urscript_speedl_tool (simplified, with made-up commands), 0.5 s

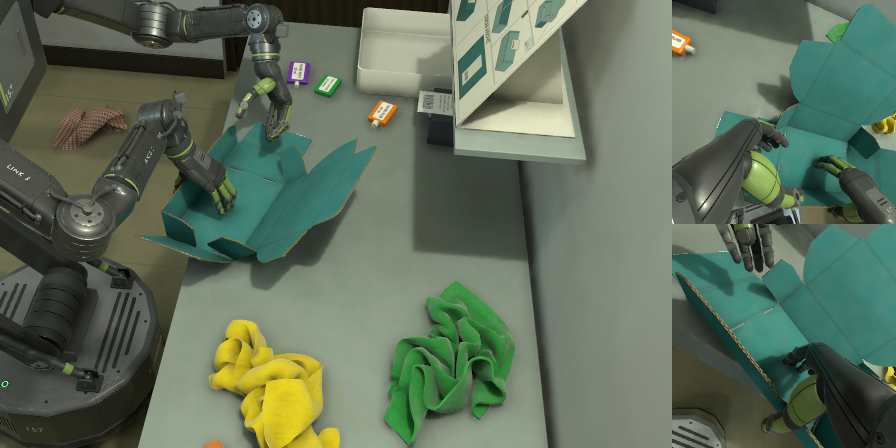R -228 1199 1167, -22 98 2, 97 22 -9, 87, tips 15 -3 125, 21 96 126, 6 103 125, -12 96 121, -27 96 107. L -119 1114 1298, -48 48 -73, -77 -63 9, 67, tips 15 -3 124, 22 -80 126, 4 -90 125, -13 -91 122, -27 -90 109. Base. Camera 2028, 3 74 68, 100 -4 0

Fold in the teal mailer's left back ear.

right: speedl(in_tool([0.001, 0.000, 0.000, 0.00, 0.00, 0.00]), a=5)
right: rq_move(35)
right: set_thumb([0.000, 0.000, 0.000])
right: set_index([0.000, 0.000, 0.000])
right: set_middle([-0.004, -0.013, -0.001])
right: set_ring([0.000, 0.000, 0.000])
right: set_little([0.000, 0.000, 0.000])
left: speedl(in_tool([-0.074, 0.096, -0.058, 0.15, -0.45, 0.52]), a=5)
left: rq_move(63)
left: set_thumb([0.000, 0.000, 0.000])
left: set_index([-0.002, -0.015, 0.000])
left: set_middle([0.000, 0.000, 0.000])
left: set_ring([0.000, 0.000, 0.000])
left: set_little([0.000, 0.000, 0.000])
set_base([0.000, 0.000, 0.000])
